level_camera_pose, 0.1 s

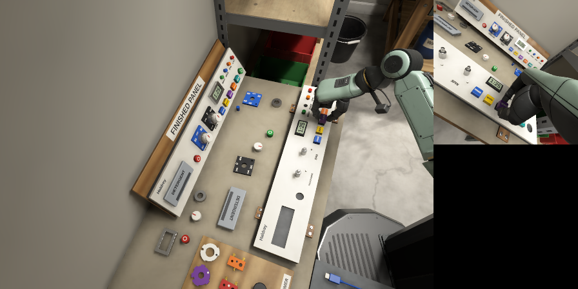R 267 733 522, 0 100 0, -93 0 37, 6, tips 19 38 149, 21 72 150, 8 54 76, -13 52 67. Camera 1646, -9 85 51, 99 10 0
R567683381500600500407500537006t500500500i500500500m500500500r500500500

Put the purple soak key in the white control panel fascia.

R567684380500600500407500537000t501510497i502489497m500499501
